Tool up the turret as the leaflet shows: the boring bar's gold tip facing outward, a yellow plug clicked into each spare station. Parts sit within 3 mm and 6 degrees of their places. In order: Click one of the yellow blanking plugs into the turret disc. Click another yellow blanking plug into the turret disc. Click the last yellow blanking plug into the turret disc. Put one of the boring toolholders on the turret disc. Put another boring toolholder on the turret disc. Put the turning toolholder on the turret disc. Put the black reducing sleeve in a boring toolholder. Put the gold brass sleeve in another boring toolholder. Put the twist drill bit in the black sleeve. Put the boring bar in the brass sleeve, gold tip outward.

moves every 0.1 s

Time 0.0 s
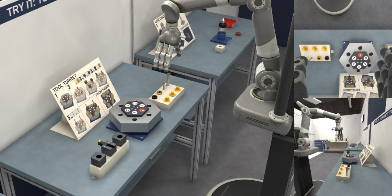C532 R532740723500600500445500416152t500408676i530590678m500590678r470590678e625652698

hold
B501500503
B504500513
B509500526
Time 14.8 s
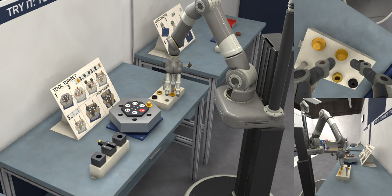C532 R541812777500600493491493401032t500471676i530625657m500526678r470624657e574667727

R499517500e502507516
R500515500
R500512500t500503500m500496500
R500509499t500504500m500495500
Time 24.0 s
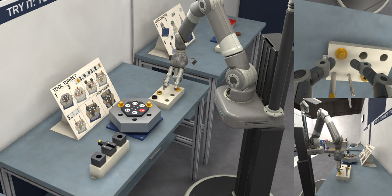C532 R550810792497600494457493410032t500471676i530625657m500527678r470625657e579669735

R500510500
R500515500
R500517500
R500515499
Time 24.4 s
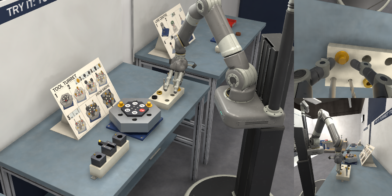C532 R550816792497600493457493410032t500471676i530625657m500527678r470625657e577672738

R500511499t500505500m500494500
R500507500
R500504500t500505500m500494500
Rt500505500m500494500
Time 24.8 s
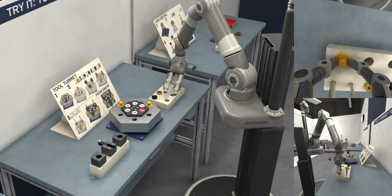C532 R550820792497600494457493410022t500476676i530625657m500521678r470625657e576673740

Rt500505500m500494500
Rt500505500m500494500
Rt500501500m500498499
Rt500505498i500498502m500490496r500497502
Rt500510496i500493506m500482492r500493506
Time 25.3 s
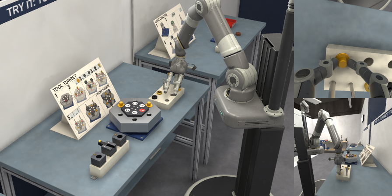C532 R550820792497600494457493410017t500478676i530624657m500518679r470624657e576673740

Rt500514494m500477490r500493506
Ri500492506r500492506
R500498500t500514495i500492506r500492506
R500493500t500514495i500492506r500492506
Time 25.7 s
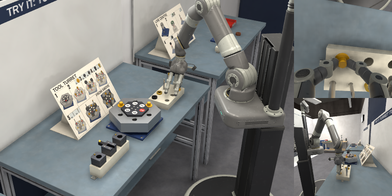C532 R550820792497600494457493410014t500479675i530616664m500516678r470615665e576673740

R500485500i500492505r500492505
R500476500i500492505r500492505
R497469495500502500500i500492505r500492505
R491464487500504500500i500492505r500492505
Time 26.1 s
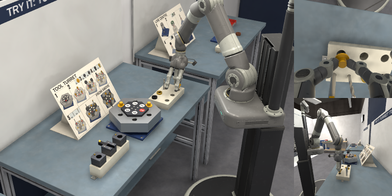C532 R549810791497600494456493410014t500479675i530606670m500516678r470605671e579668734

R485464477500507500500i500492505r500492504
R480469468499511499500
R476476462499513499500
R473482459499513500500i500498501r500496501
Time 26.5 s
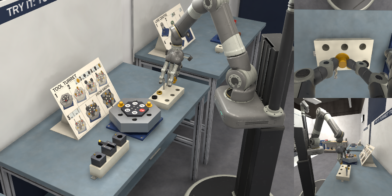C532 R542797781496600494445493417014t500479675i530599675m500516678r470598675e582660720

R472486458500513500500
R472489457500514500500
R471492456499515500500
R472494456499515500500
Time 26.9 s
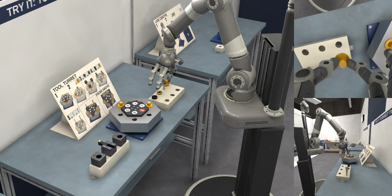C532 R528791759495600496426493433014t500479675i530597676m500516678r470594676e584656708

R472495457499514500500
R472496456499514500500
R472497456499514500500
R471497456500514500500
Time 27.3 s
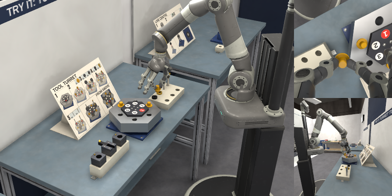C532 R516789740494600497413493451014t500479675i530597676m500516678r470594676e582655701

R471498456500515501500
R472499456499515501500
R472500456499514500500e488504481
R471502456500514500500
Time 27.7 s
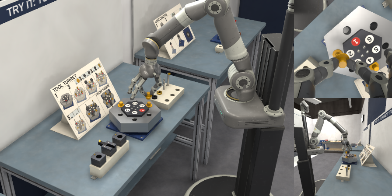C532 R503788720494600498404493472014t500479675i530597676m500516678r470594676e578657693

R471505456500514501500
R472508457499514501500
R475513461499513501500
R479519467500511500500
